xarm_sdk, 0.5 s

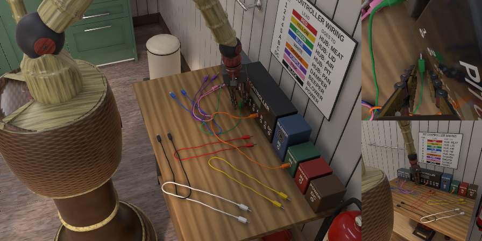R 703 74 35, 19 -8 -98, 91 -37 20, 22. Base. Camera 160 -952 1088, 19 68 -71, 96 -29 -3
arm.set_servo_cartesian([702.7, 74.5, 34.7, 168.2, 0.4, 67.8])
arm.set_gripper_position(140)
base.move(0.0, 0.0, 0.0)

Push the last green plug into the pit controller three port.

arm.set_servo_cartesian([702.4, 74.5, 25.9, 168.2, 0.3, 67.8])
base.move(-0.1, 0.0, 0.0)
